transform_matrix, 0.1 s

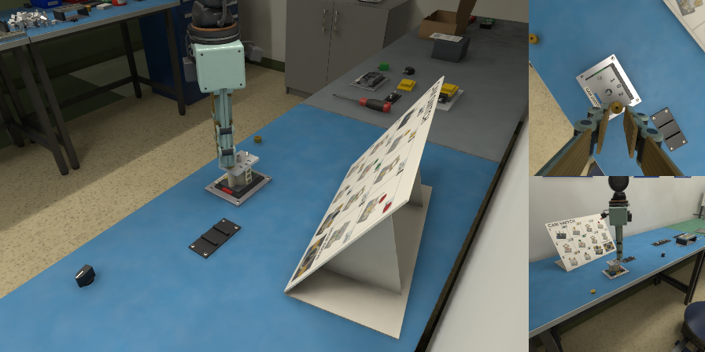R 694 394 112, 1 1 -100, 36 -93 0, 25. Base. Camera 865 -277 553, -10 80 -59, 99 12 -1
matrix: 0.932 0.362 0.007 0.694 0.362 -0.932 0.005 0.394 0.008 -0.002 -1.000 0.112; gripper: 0.025
base: 0.000 0.000 0.000

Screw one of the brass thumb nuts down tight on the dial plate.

matrix: 0.757 0.653 0.007 0.695 0.653 -0.757 0.003 0.392 0.007 0.002 -1.000 0.112
